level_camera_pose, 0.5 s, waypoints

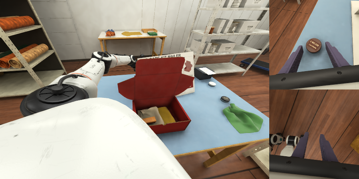R 468 344 -234, 0 100 0, 45 0 -89, 35. L 116 478 781, 58 71 40, 57 0 -82, 70. Base. Head 60 40. Camera 506, 0 64 77, 100 0 0
R617586192500600500545500411035 L529619445558571540557500418070 B500500500 E500500

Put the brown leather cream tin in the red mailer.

R617586191 L531621447557571540557500418069
